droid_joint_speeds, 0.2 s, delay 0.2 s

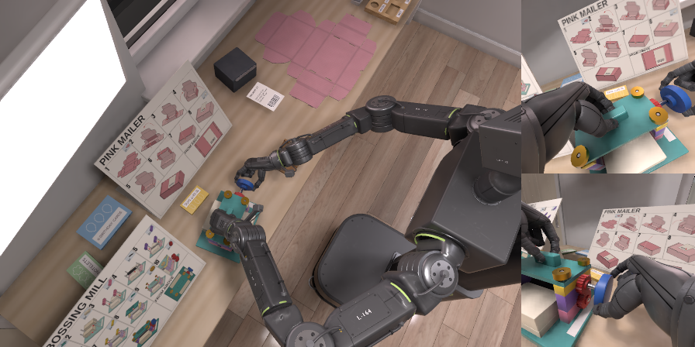R joints 55 10 -75 77 22 -26 80, 585 163 78, 7 71 -70, 94 19 29, 31, tips 12 9 104, 13 68 105, 6 38 53, -9 36 47, -18 35 42. L joints 104 67 -122 105 63 -35 73, 563 291 119, 7 -34 -94, -98 -20 0, 10, tips 13 -29 104, 20 -51 105, 5 -51 105, -9 -36 47, -18 -35 43. Torso joints 680. Base. Camera 339 505 1178, 19 -34 -92, -84 -53 2

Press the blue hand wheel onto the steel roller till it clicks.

[0.00, -0.01, 0.00, -0.01, 0.00, 0.00, 0.00, 0.80, 0.008, -0.001, -0.004, 0.000, 0.000, 0.000, 0.000, 0.000, 0.000, 0.000, 0.000, 0.000, 0.000, 0.000, 0.000, 0.00, 0.00, 0.00, 0.00, 0.00, 0.00, 0.00, 1.00, 0.000, 0.000, 0.000, 0.000, 0.000, 0.000, 0.000, 0.000, 0.000, 0.000, 0.000, 0.000, 0.000, 0.000, 0.000, 0.000, 0.000, 0.000, 0.00]
